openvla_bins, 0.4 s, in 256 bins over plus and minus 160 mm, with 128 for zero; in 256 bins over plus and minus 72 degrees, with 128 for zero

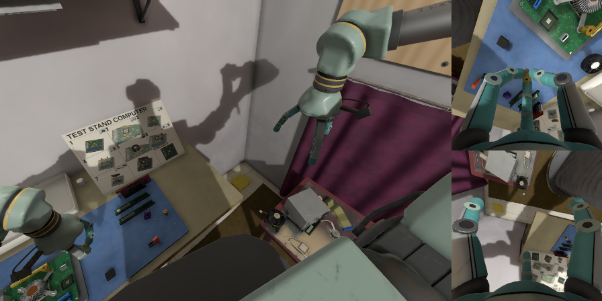R 220 -34 497, 0 70 71, -90 30 -31, 142, tips 0 -82 147, 71 41 147, -71 41 147. L -408 278 515, 1 70 71, -95 22 -21, 10, tips 0 13 145, 11 -6 145, -12 -6 145. Base. Camera 1475, 0 -70 -71

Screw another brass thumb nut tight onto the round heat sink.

128 128 128 128 128 128 255 128 128 128 128 128 128 128 128 128 63 152 105 129 71 72 0 128 128 128 128 128 128 128 128 128 128 128 128
